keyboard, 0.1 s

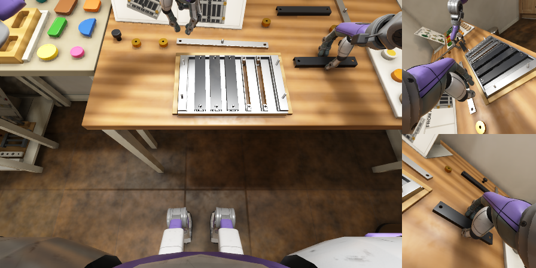R 368 417 398, 0 100 0, -1 0 100, 35, tips 15 22 125, 24 72 125, 7 72 125, -10 40 66. L -48 338 428, 0 100 0, -100 0 3, 12, tips 15 -34 124, 24 -60 125, 6 -60 125, -10 -40 66. Base. Head 0 69. Camera 436, 0 93 36, 100 0 0

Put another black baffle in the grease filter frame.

R> x10 thumb 0 2 0 index 0 -2 0 middle 0 -2 0
